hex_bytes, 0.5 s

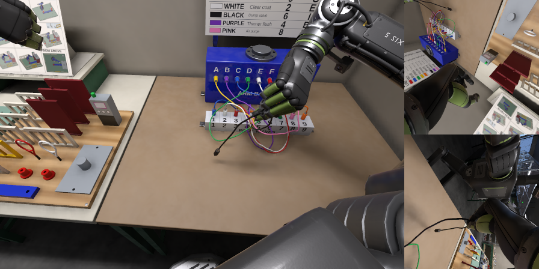R 126 274 297, -63 78 4, -7 0 -100, 0, tips 12 42 125, 17 50 125, 6 45 63, -10 43 56, -22 41 51. L -405 172 438, -37 59 72, -84 -54 2, 14, tips 15 -26 124, 15 -68 126, 6 -43 74, -10 -40 66, -21 -39 60. Base. Head -26 49. Camera 505, 0 75 66, 100 0 0

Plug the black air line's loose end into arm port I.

72480988B800800800FFF800800800800800800800800800800800800800800800800800800800800800DAC800800800800800800800800800800800800800800800800800800800800
